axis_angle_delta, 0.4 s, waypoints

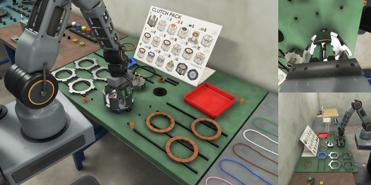R 391 13 71, 2 -17 -99, -99 -13 0, 12. Base. Camera -58 -631 703, 50 60 -62, 77 -64 -1

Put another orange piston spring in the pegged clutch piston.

position: 0.0 0.0 -0.8; gripper: 2.7
base: 0.0 0.0 0.0
